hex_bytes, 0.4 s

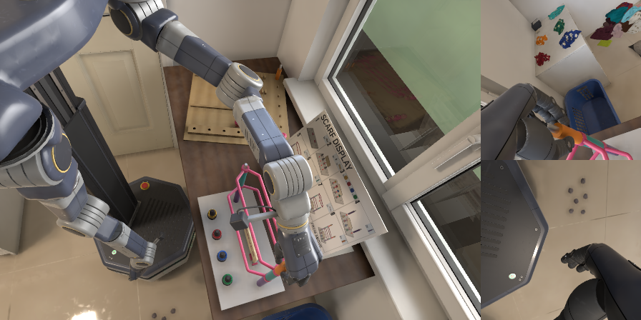R -311 1192 220, -76 58 29, 41 78 -48, 96, tips 15 -12 123, 21 106 124, 4 106 125, -13 107 122, -28 104 102. L 166 609 105, 1 100 -1, -43 1 90, 14, tips 16 -32 124, 21 -61 126, 4 -60 125, -13 -55 122, -28 -56 109. Base. Camera 1656, 10 85 52, 99 -12 0

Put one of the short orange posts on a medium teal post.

800800800800800800000800800800800800800800800800800800800800800800800800800800800800B337FE85F80280179C8017FC79A8008007797FF7F9774800800800800
